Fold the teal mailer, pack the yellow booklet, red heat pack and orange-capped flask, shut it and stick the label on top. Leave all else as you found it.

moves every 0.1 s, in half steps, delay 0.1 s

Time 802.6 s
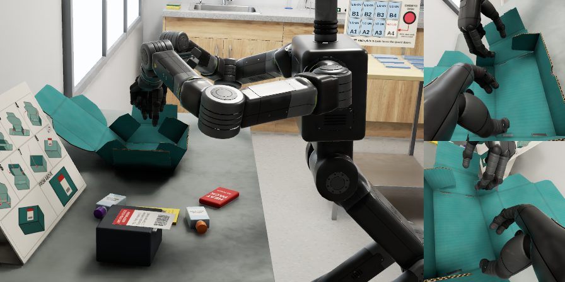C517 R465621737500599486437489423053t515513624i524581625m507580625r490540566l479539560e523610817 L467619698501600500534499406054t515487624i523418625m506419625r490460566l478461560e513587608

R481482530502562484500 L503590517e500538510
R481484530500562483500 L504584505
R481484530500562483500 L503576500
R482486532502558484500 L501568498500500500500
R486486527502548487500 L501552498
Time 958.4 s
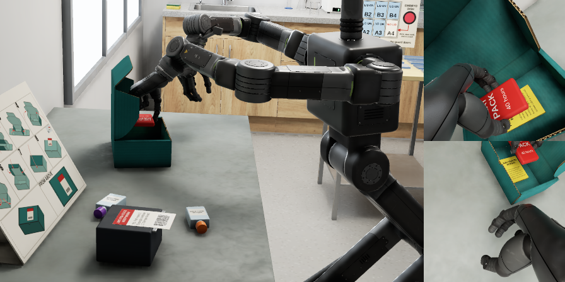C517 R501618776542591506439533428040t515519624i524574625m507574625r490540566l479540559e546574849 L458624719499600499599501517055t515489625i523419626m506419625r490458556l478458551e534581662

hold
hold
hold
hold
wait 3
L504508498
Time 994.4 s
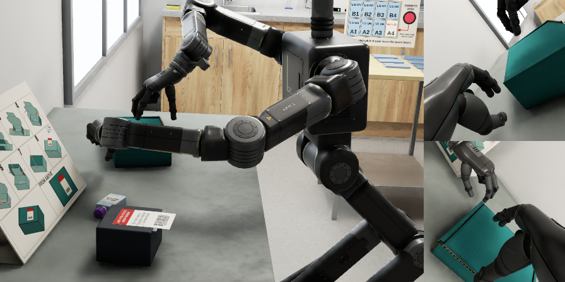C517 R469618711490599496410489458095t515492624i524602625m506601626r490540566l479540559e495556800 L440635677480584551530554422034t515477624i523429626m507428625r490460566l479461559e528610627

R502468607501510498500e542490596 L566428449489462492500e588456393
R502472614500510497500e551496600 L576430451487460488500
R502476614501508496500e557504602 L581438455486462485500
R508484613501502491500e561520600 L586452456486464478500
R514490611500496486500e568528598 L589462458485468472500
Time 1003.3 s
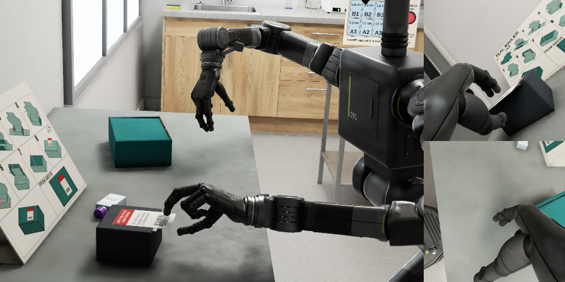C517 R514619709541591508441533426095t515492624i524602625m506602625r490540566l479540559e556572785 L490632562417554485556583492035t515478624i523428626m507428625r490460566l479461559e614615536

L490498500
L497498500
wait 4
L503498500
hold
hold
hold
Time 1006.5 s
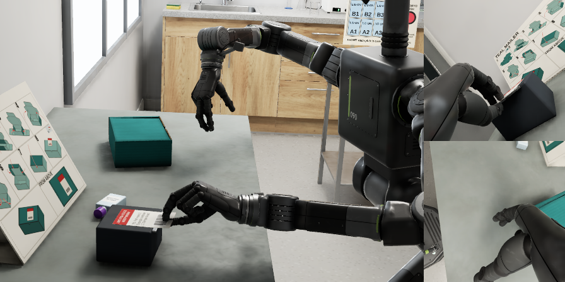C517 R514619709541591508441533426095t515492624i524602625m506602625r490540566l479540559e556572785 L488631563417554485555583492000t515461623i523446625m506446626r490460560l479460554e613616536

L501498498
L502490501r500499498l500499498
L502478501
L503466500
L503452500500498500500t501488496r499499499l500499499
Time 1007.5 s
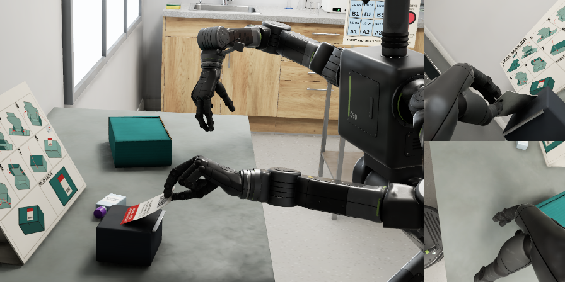C517 R514619709541591508441533426095t515492624i524602625m506602625r490540566l479540559e556572785 L488615562417554485555583493000t515459623i523447625m506449625r490457556l478458551e612605532

L503440500e496468492
L503454500e499476494
L503474500
L502488501
hold
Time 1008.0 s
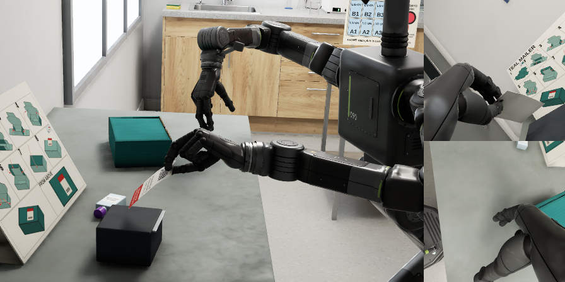C517 R514618709541591508441533426095t515492624i524602625m506602625r490540566l479540559e556572785 L488603562417554485555583493000t515459623i523447625m506449625r490457556l478458551e611599531

hold
hold
hold
B499495500
B498485499
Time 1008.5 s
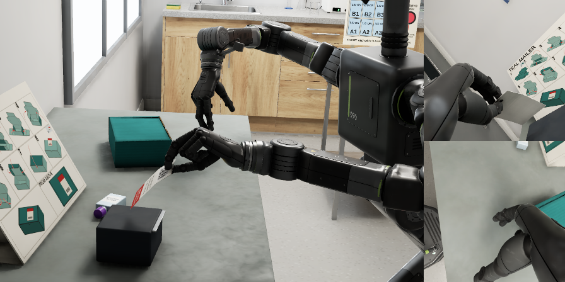C517 R514619709541591508441533426095t515492624i524602625m506602625r490540566l479540559e556572786 L488603562417554485555583493000t515459623i523447625m506449625r490457556l478458551e611599532

B497475498
B497465498
Lt499493497i499505498 B496456497
B494449497
B493443497
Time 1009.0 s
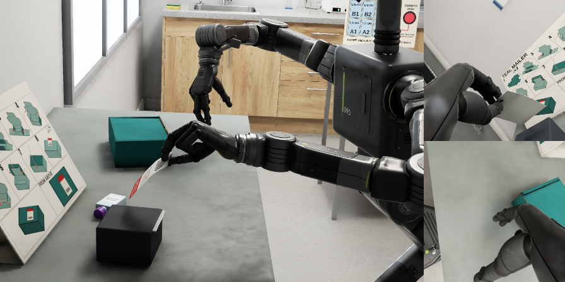C517 R511619727541591508441533427095t515492624i524602625m506602625r490540566l479540559e554573806 L484604581417554486555583492000t515459623i523447625m506449625r490457556l478458551e606599551

B493440497
B493437496
B493436495
B493438496
B494441496
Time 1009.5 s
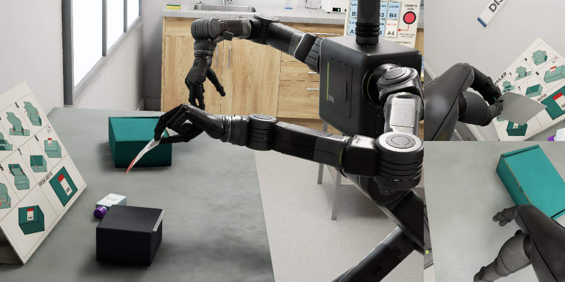C517 R507619761541591507440533427095t515492624i524602625m506602625r490540566l479540559e550572839 L478603615417554486555583491000t515460623i523448624m506449625r490457556l478458551e600599584

B494446497
B495453497
B496461498
B497470498
B498481499
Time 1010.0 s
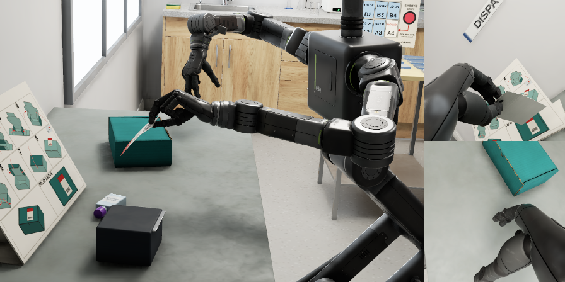C517 R504619788541591506439533428095t515492624i524602625m506602625r490540566l479540559e548572863 L473603642417554487555583491000t515460623i523448624m506449625r490457556l478458551e595599608

B499491499
hold
hold
hold
hold
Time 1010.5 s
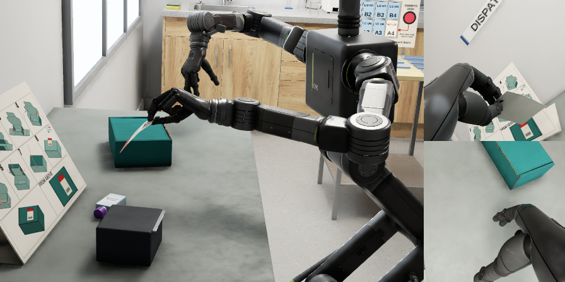C517 R504618791541591507439533428095t515492624i524602625m506602625r490540566l479540559e548572866 L473604645417554487555583491000t515460623i523448624m506449625r490457556l478458551e594599610

hold
hold
Lt498493498m500504498
hold
hold
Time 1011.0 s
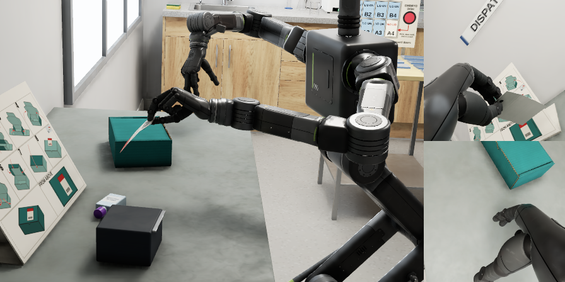C517 R503619792541591507439533428095t515492624i524602625m506602625r490540566l479540559e548572866 L472603646417554488555583491000t515460623i523448624m506449625r490457556l478458551e594599610

hold
R485494494497492505500t500502500i500498500m500499500 L499498519500498500500
R462488488495482511500t500507500i500493500m500493500 L494498543500494500500
R433482477492470519500t500512500i500488500m500488500 L489498573500490500500
R413478470489462522500t500511500i500489500m500488500 L485498590500488500500
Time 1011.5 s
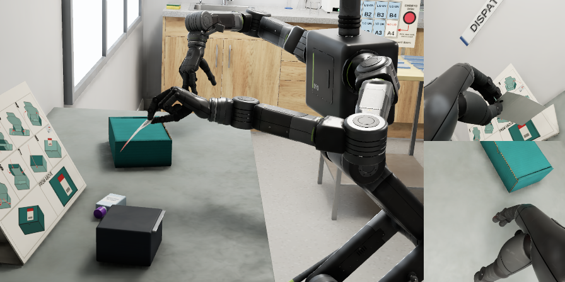C517 R499617790536593507443528423084t515497625i524596626m506597625r490540566l479540559e544571863 L472603651417554486555583492000t514460624i523448624m506449625r490457556l478458551e589602612

R401476466487458525500t500511500i500489500m500488500 L484496599500486500500e416522546
R398476467486456527500t500512500i500489500m500488500 L484496602500486500500e409522555
R400476465486456527500t500511500i500489500m501488500 L486496603499486502500e408522564
R402478465486458527500t500510500i500488500m501488500e441494441 L487498604500486500500e411526574
R407482458488464523500t500509500i500488500m500488500e442494434 L486494603500486500500e414522583
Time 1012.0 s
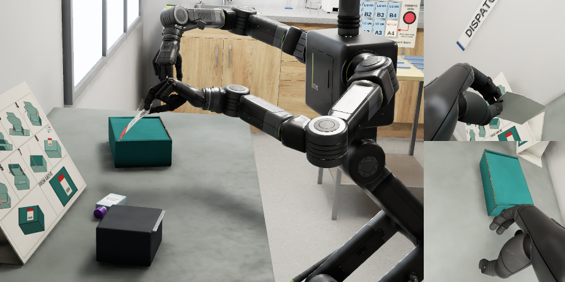C517 R473612782514599506471510405047t515516625i524577626m506577626r490540566l479540559e529569850 L467603675419554476556583498000t514460624i523448624m506449625r490457556l478458551e568608626

R412490452490470520500t500509500i500494500m500494500e440500425 L486496603500486500500e418518591
R417502441494478515500t500499500m500499500e440506415 L487498601499486502500e422516596
R424510431496486509500t500509498i500493499m500494498r500500499e441510407 L485498600499486502500e428512601
R428518422498492506500t500502500i500497500m500497500r501500500e444512396 L485496600500486500500e435508608
R433520418t500506499i500497499m500497499r500500499 L487494601500486500500e442502613
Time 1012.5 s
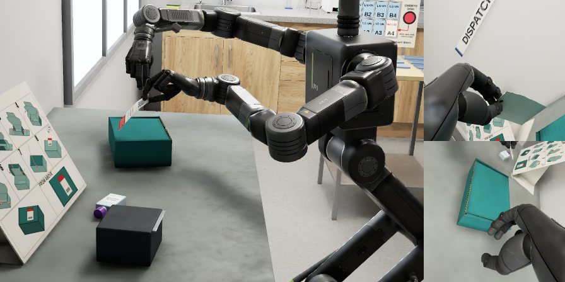C517 R453612770502600501489501401029t515524624i524567626m506568625r490540566l479540559e517569834 L463603697422554468556583504000t514460624i523448624m506449625r490457556l478458551e552611644

R448522431t501515496i499493498m499493498r500500498l500500498 L487494601500486500500e449498616
R464516450t499500500i500501500m500501500r499500500l500500501 L486498598499486502500e459496616
R481504474t499495501r500500501 L489502588499488502500e472496605
R495500489 L492512573500490500500e480488584
Rt500497501 L497520542e488488548
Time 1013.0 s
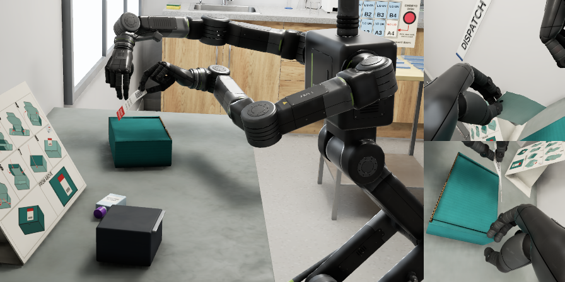C517 R441617756501600500491500400020t515530623i523564625m506565625r490540566l479539559e509572813 L459603721427554459555583510000t514460624i523448624m506449625r490457556l478458551e541610671

L500522514t499491497i499506498m500505498e494490515
L501518498e500498500
Lt500490497m500506497
hold
hold
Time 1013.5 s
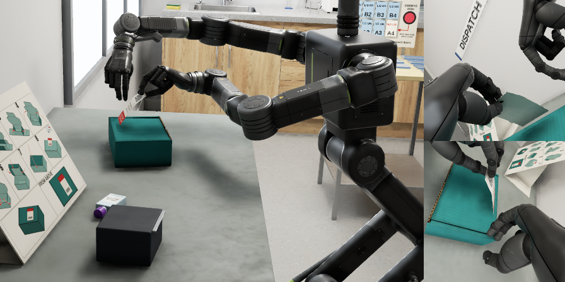C517 R441617755500600501491501400024t515527624i524566625m506566625r490540566l479540560e509572813 L458608726428554457555583512000t514460624i523449624m506449626r490457556l478458551e539609677

hold
hold
hold
R504494498 L503496495
hold
hold
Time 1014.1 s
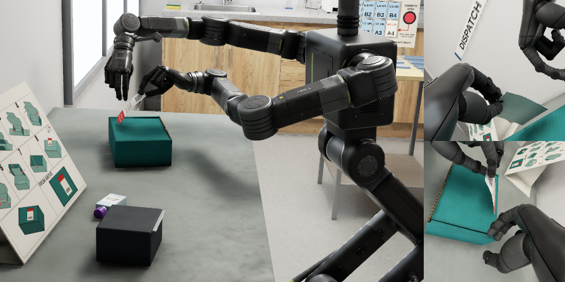C517 R441617755500600501491501400024t515527624i524566625m506566625r490540566l479540560e509572813 L459608726428554457555583512000t514460624i523449625m507449626r490457556l478458551e539609677

R506498499
hold
hold
L506502502500498503500e498496506
L508510506500496503500e497494510
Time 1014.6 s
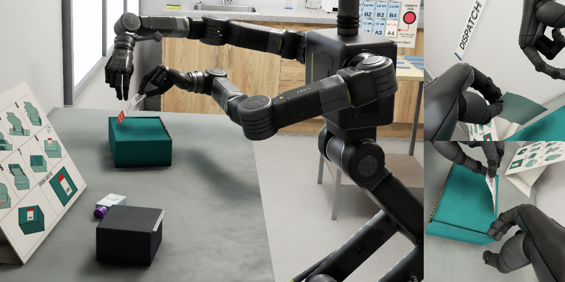C517 R441617755500600501491501400024t515527624i524566625m506566625r490540566l479540560e509572813 L459608726428554457555583512000t514460624i523449625m507449626r490457556l478458551e539609677

L511518508
L514522505
L517528504
R502496497 L519528501
L520532502
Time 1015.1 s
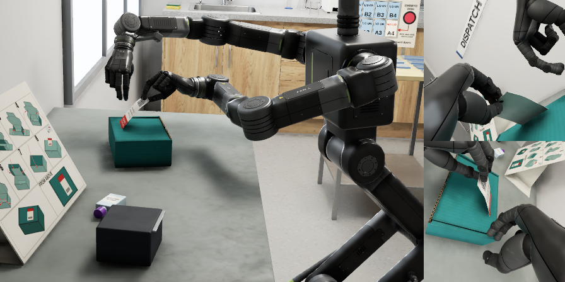C517 R441617755500600500491501400024t515527624i524566625m506566625r490540566l479540560e509572813 L461613728428554456554583513000t514460624i523449625m507449626r490457556l478458551e540611679

R503496495 L520536502
R505498489 L519540504
R505498479 L518538503e507516505
R506500467 L512532501
R506500457 L508524499
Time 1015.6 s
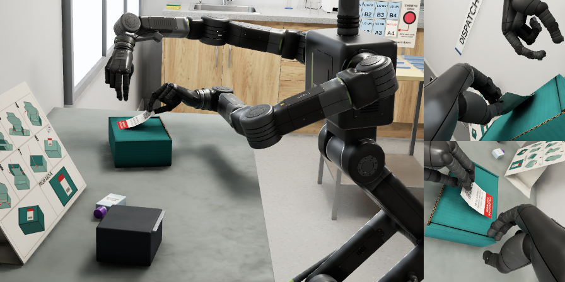C517 R442617753500600500491501400024t515527624i524566625m506566625r490540566l479540560e509572811 L465623729428553456554583513000t514460624i523449625m507449626r490457556l478458551e542616679

R508500444
R510500438 L504504498
R512502432
R511504429
R510506431 Lt501490496
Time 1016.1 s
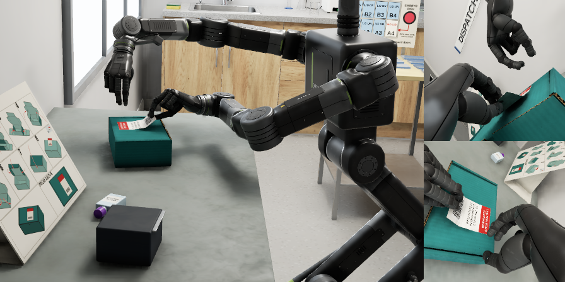C517 R443617739500600501491501400024t515527624i524566625m506566625r490540566l479540560e508573802 L466625729428554456554583513000t514460624i523449625m507449626r490457556l478458551e542617679

R512512435502502501500e497502456
R513520443e498504464
R514526453e498510472
R512532467e500518480 L503496500
R507534480e501520488
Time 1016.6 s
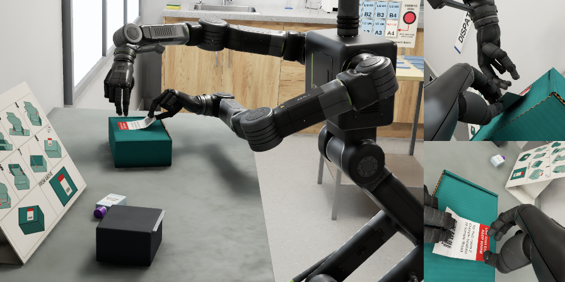C517 R445622725500600501490501401024t515527624i524566625m506566625r490540566l479540560e507574794 L466625729428554456554583513000t515460624i523449625m507449626r490457556l478458551e542617679

R504530491e499518492
R504522498
R504510498
hold
hold
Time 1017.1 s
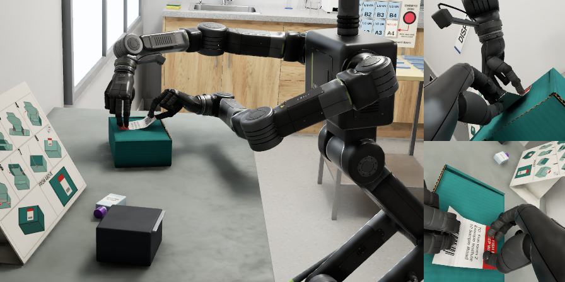C517 R446628724500600501490501401024t515527624i524566625m506566625r490540566l479540560e507577793 L466625729428554456554583513000t515460624i523449625m507449626r490457556l478458551e542617679

hold
R503498500
R503500500
R503504500
R503506500
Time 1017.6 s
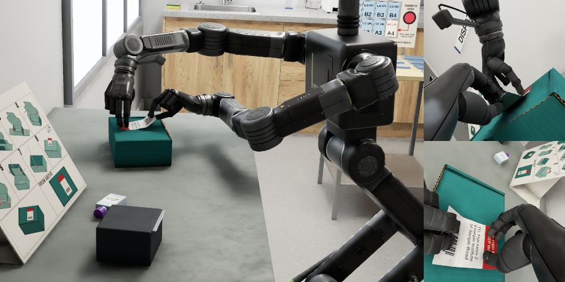C517 R446629723500600501490501401024t515527624i524566625m506566625r490540566l479540560e507577793 L466625729428554456554583513000t515460624i523449625m507449626r490457556l478458551e542617679

R503508500i500501500
R503508500500500500500m500500501
Rm500501501
Ri500501501
Rt501501500
